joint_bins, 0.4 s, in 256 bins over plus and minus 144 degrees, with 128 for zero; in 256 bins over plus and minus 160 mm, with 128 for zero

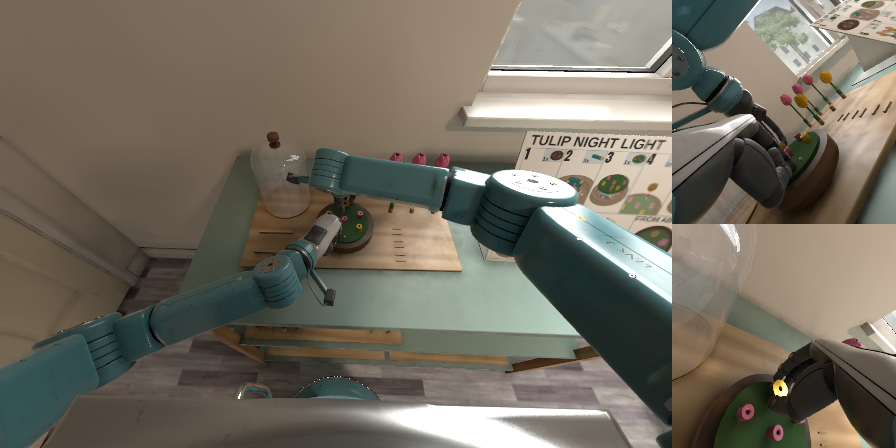R joints 78 4 -90 73 35 -88 100, 569 -12 63, 0 1 -100, 89 -45 0, 18, tips 14 30 124, 24 63 125, 6 63 125. L joints 32 28 -67 113 -24 -51 64, 477 7 54, 49 -24 -84, -76 35 -55, 0, tips 21 -44 80, 18 -43 122, 6 -43 74. Torso joints 302. Base. Camera 142 2 549, 59 1 -80, 2 -100 0

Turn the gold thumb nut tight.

127 124 130 121 128 123 133 8 129 133 127 128 127 128 128 126 126 128 128 128 128 128 128 128 0 128 128 128 128 128 128 128 128 128 128 128 128 128
